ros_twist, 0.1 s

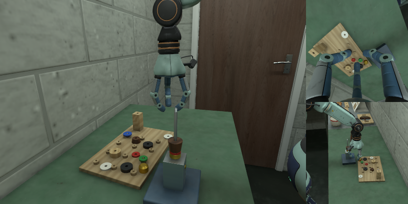R 396 185 1014, -2 0 -100, -60 80 1, 34, tips 0 -25 147, 22 13 146, -21 13 147. Base. Camera 133 633 1190, 56 -77 -30, -82 -58 -2

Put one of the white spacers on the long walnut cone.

twist: {linear: {x: 0.083, y: -0.128, z: -0.168}, angular: {x: -0.02, y: -0.01, z: -0.03}}
gripper: {position: 0.034}
thumb: {thumb_x: 0.000, thumb_y: 0.000, thumb_z: 0.000}
index: {index_x: 0.000, index_y: 0.000, index_z: 0.000}
middle: {middle_x: 0.000, middle_y: 0.000, middle_z: 0.000}
cmd_vel: {linear: {x: 0.000, y: 0.000}, angular: {z: 0.00}}
